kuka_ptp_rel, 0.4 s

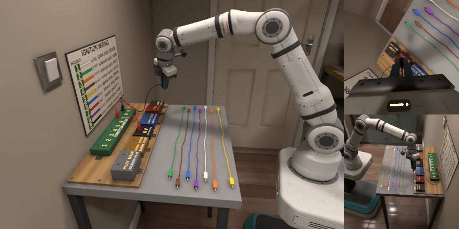R joints 1 27 77 -19 64 -52, 691 -77 1012, 21 -29 -93, -81 48 -34, 11. Torso joints 364. Base. Camera 279 785 1350, 36 -81 -46, -92 -39 -4

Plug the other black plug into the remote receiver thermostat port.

PTP_REL {A1 0.46, A2 1.65, A3 -5.47, A4 15.80, A5 -4.18, A6 13.75}
GRIP(0.5)
